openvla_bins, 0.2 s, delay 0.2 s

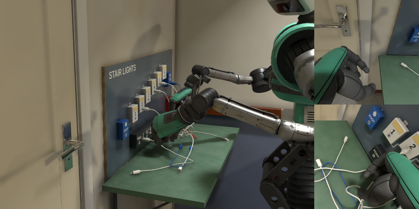R 97 62 1562, 4 99 14, -95 8 -28, 14, tips 15 26 125, 16 67 125, 6 44 74, -10 41 66, -21 40 59. L 24 102 1132, 1 65 76, 100 1 -2, 14, tips 15 -26 124, 15 -67 126, 7 -43 74, -10 -40 66, -21 -39 60. Base. Camera 1389, 1 -97 -23

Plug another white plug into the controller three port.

128 128 128 128 128 128 37 128 128 128 128 128 128 128 128 128 128 128 128 128 128 128 128 128 128 128 128 128 37 128 128 128 128 128 128 128 128 128 128 128 128 128 128 128 128 128 128
